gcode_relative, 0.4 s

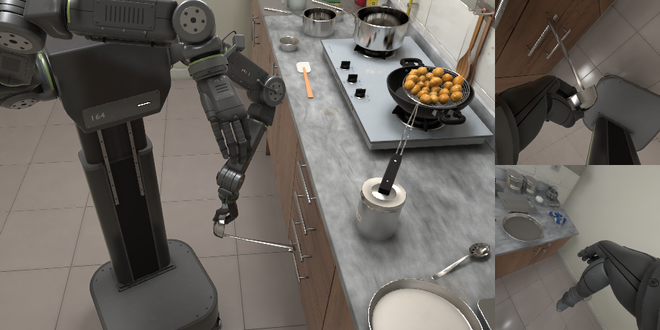R 543 87 844, 0 0 -100, 100 0 0, 81, tips 13 -10 103, 18 89 104, 3 90 105, -11 90 102, -24 88 86. L 155 225 199, -35 -59 -72, -19 -71 68, 0, tips 9 -32 102, 21 -42 103, 5 -44 104, -9 -36 47, -18 -35 42. Camera 1101 -202 1323, -66 38 -65, 49 87 1

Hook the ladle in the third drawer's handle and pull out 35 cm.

T2 G91 G1 X0.6 Y1.2 Z-1.0 A-0.3 B0.1 C-2.5 S0.0
T2 M100 (index) -1.5 4.2 -2.8
